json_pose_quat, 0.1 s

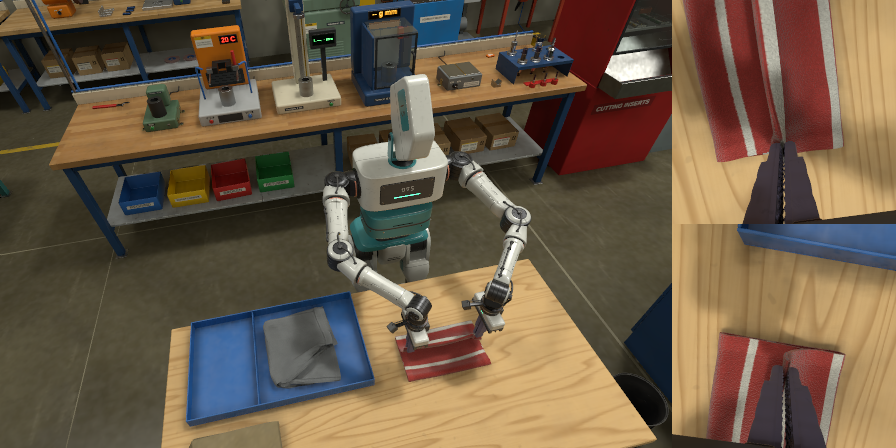R 572 -109 74, -4 0 -100, -100 0 4, 4. L 571 143 72, -5 0 -100, -100 0 5, 3. Base. Camera 1221 -449 1386, -70 12 -70, 21 98 -4
{"right": {"position": [0.572, -0.109, 0.074], "rotation": [0.018, 0.707, -0.707, -0.014], "gripper": 0.004}, "left": {"position": [0.571, 0.143, 0.072], "rotation": [0.019, 0.708, -0.706, -0.016], "gripper": 0.003}, "base": [0.000, 0.000, 0.000]}

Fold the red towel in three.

{"right": {"position": [0.585, -0.109, 0.063], "rotation": [0.021, 0.707, -0.707, -0.017], "gripper": 0.000}, "left": {"position": [0.584, 0.143, 0.061], "rotation": [0.021, 0.708, -0.706, -0.018], "gripper": 0.000}}
